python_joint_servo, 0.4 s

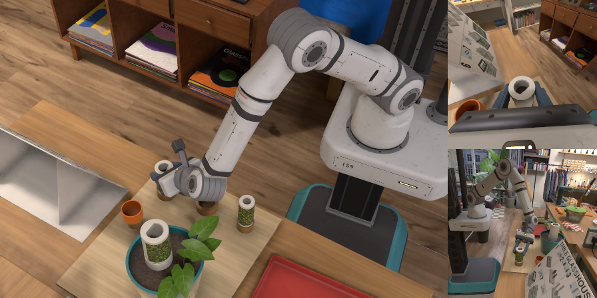R joints 36 46 107 101 -55 146, 397 -466 100, -37 -73 -57, -89 45 0, 47. Torso joints 481. Camera 1109 5 1135, -61 -26 -75, -40 91 1
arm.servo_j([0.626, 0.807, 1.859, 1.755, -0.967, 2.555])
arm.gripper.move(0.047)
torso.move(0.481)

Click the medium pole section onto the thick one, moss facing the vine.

arm.servo_j([0.625, 0.746, 1.873, 1.779, -0.972, 2.498])
arm.gripper.move(0.038)
